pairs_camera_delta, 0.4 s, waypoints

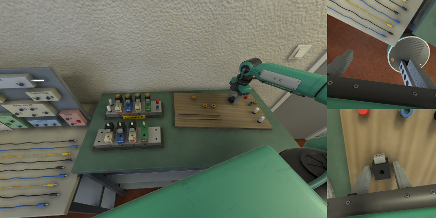R 414 -61 754, 1 67 75, 19 73 -65, 44. L -534 124 259, 0 66 75, 94 -26 23, 110. Base. Head -20 49. Camera 567, 0 -66 -75

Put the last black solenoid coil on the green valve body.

R: position x=+0 y=+0 z=-1 rotation rx=+0.1 ry=+0.0 rz=+0.0 grip=-40 | L: position x=+0 y=+0 z=+0 rotation rx=+0.1 ry=+0.0 rz=+0.0 | base forward=+0 left=+0 turn_left=+0.0
